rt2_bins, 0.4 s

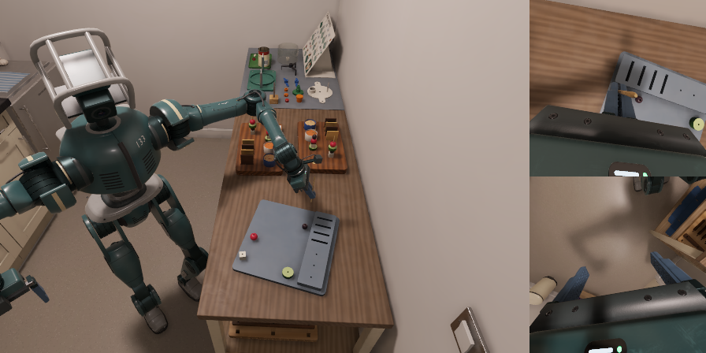R 333 -417 233, 0 0 -100, 0 100 0, 110. L 510 467 122, 41 30 -86, 59 -81 0, 3. Base. Camera 976 -233 1011, -51 50 -70, 70 72 0

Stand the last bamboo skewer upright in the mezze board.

0 128 128 128 128 128 128 0 77 187 128 128 129 137 255 128 128 128
